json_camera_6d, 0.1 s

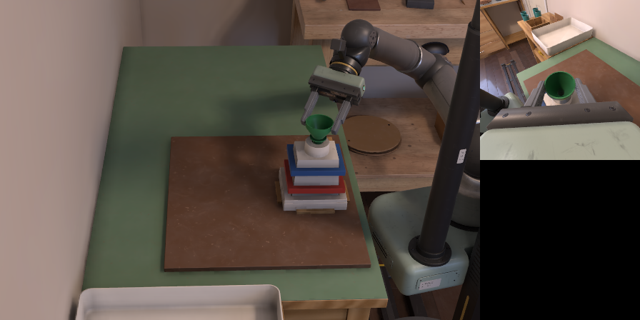R 169 -77 1544, -41 86 -29, -89 -30 35, 58. Base. Camera 1904, 2 -79 -61
{"arm": {"position": [0.169, -0.077, 1.544], "rotation": [-0.219, -0.402, -0.889, -0.885, -0.301, 0.354], "gripper": 0.058}, "base": [0.000, 0.000, 0.000]}

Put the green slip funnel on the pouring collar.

{"arm": {"position": [0.169, -0.073, 1.547], "rotation": [-0.220, -0.401, -0.889, -0.886, -0.300, 0.354], "gripper": 0.055}, "base": [0.000, 0.000, 0.000]}
